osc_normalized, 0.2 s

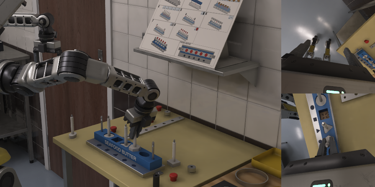R 202 -566 103, 16 35 -92, 91 -42 0, 11. L 401 -48 248, 0 0 -100, 0 -100 0, 110. Base. Camera -1106 -1205 757, 86 40 -32, 43 -90 0

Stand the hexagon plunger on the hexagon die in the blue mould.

[-0.001, -0.001, -0.024, 0.000, 0.000, 0.000, 1.00, 0.000, 0.000, 0.000, 0.000, 0.000, 0.000, -1.00, 0.000, 0.000, 0.000]
